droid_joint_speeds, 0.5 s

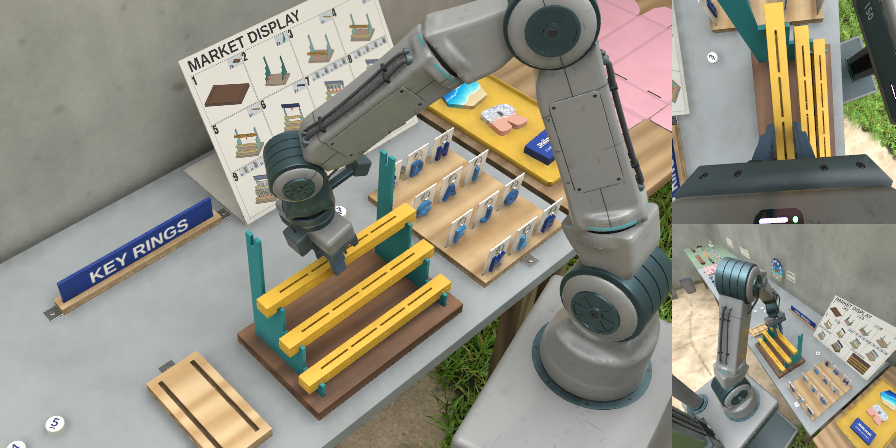R joints 7 19 34 118 -26 59 -32, 434 97 949, -7 -26 -96, -96 27 0, 23. Torso joints 479. Base. Camera -35 821 1895, 38 -59 -71, -84 -54 0

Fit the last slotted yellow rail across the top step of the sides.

[0.02, 0.00, -0.01, 0.02, 0.00, -0.02, -0.02, 1.00, 0.000, 0.000, 0.000, 0.000]
